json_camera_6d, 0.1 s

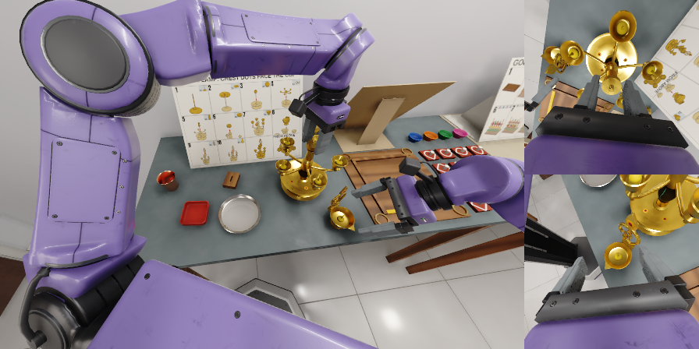R 246 91 431, -64 40 66, 15 -78 61, 94. L 136 -83 460, 0 62 79, -44 -71 56, 43. Base. Head 18 52. Camera 498, 0 -62 -79
{"right": {"position": [0.246, 0.091, 0.431], "rotation": [-0.756, -0.490, -0.433, 0.153, -0.777, 0.611], "gripper": 0.094}, "left": {"position": [0.136, -0.083, 0.460], "rotation": [-0.899, 0.343, -0.271, -0.437, -0.707, 0.556], "gripper": 0.043}, "base": [0.000, 0.000, 0.000], "head": [0.312, 0.905]}

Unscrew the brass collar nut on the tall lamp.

{"right": {"position": [0.246, 0.091, 0.431], "rotation": [-0.756, -0.490, -0.433, 0.153, -0.777, 0.611], "gripper": 0.094}, "left": {"position": [0.135, -0.082, 0.461], "rotation": [-0.995, -0.079, 0.060, 0.099, -0.782, 0.615], "gripper": 0.043}, "base": [0.000, 0.000, 0.000], "head": [0.314, 0.902]}
